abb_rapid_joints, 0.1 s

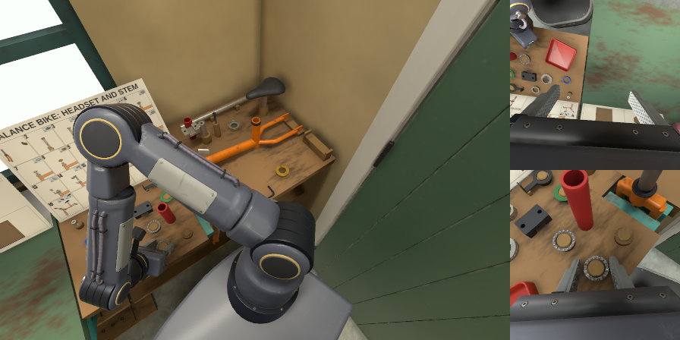R joints -23 69 24 112 -80 78 -7, 354 -50 804, 28 -54 -79, -88 -47 0, 45. L joints -19 20 -11 86 -16 77 -1, 471 210 1081, 0 0 -100, 23 97 0, 110. Torso joints 511. Base. Camera 17 -54 1512, 34 -43 -83, -78 -62 0
T_ROB_R: MoveAbsJ [-23.2,69.4,24.3,111.9,-79.6,78.5,-6.9], vmax, fine, tool0;
T_ROB_R: g_MoveTo 45.0;
T_ROB_L: MoveAbsJ [-18.8,20.2,-11.2,86.2,-16.5,77.1,-0.7], vmax, fine, tool0;
T_ROB_L: g_MoveTo 110.0;
Set_torso [510.9];
Set_base [0.0,0.0,0.0];

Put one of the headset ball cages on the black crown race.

T_ROB_R: g_MoveTo 28.7;
Set_base [-0.1,0.1,0.0];
